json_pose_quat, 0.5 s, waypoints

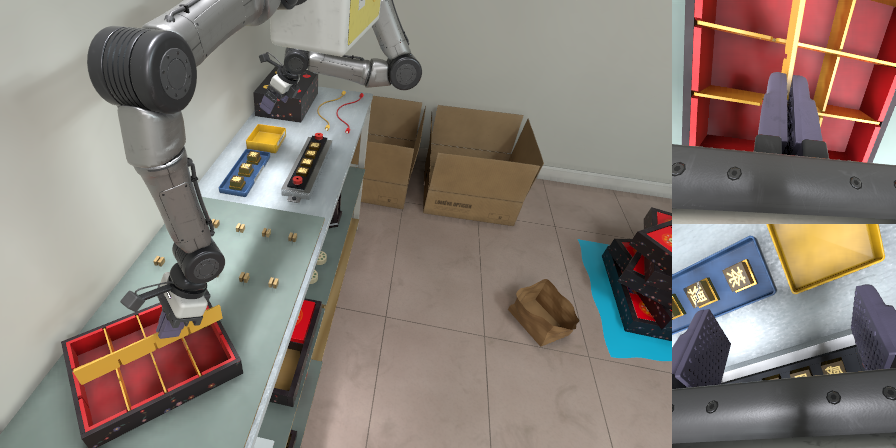R 231 -151 193, 45 1 -89, -9 -99 -5, 94. L 64 679 125, 28 38 -88, 81 -59 0, 2. Camera -369 1058 835, 22 -72 -65, -94 -33 5
{"right": {"position": [0.231, -0.151, 0.193], "rotation": [0.015, -0.971, 0.048, -0.233], "gripper": 0.094}, "left": {"position": [0.064, 0.679, 0.125], "rotation": [0.110, -0.864, -0.439, -0.221], "gripper": 0.002}}

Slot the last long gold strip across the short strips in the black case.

{"left": {"position": [0.064, 0.695, 0.108], "rotation": [0.108, -0.871, -0.425, -0.221], "gripper": 0.000}}
